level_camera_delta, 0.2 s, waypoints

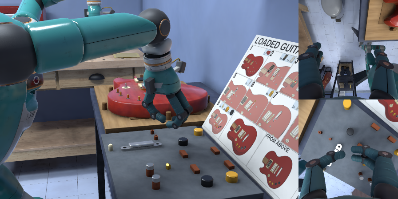R 43 287 755, 16 97 19, 76 0 -65, 12, tips 0 -15 129, 12 14 130, -12 14 131. L -224 183 1459, 1 100 0, 13 0 -99, 126, tips 0 75 145, 12 -74 147, -12 -74 147. Base. Camera 1209, 0 29 96, 100 0 0

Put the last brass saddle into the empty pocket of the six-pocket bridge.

R500513450501495500500t500500500i500500500m500501500 L500500500 B500500500
